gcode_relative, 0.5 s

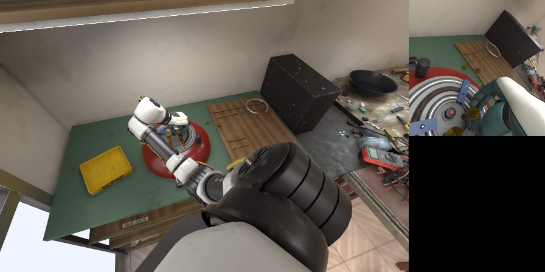R 449 -384 143, 0 0 -100, -21 -98 0, 19, tips 15 29 124, 24 63 126, 6 63 126, -10 40 66, -22 39 59. Base. Head -51 51. Camera 39 -63 732, 40 -49 -78, -78 -63 0

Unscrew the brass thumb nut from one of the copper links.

G91 G1 X-0.8 Y-0.3 Z-0.2 A0.3 B0.1 C42.2 S1.8
M100 (thumb) 0.2 7.0 -2.0
M100 (index) -0.5 -3.5 -1.5
M100 (middle) 0.0 -3.9 -2.3
M100 (ring) 0.1 -0.2 -5.5
M100 (little) 1.4 0.1 -3.9
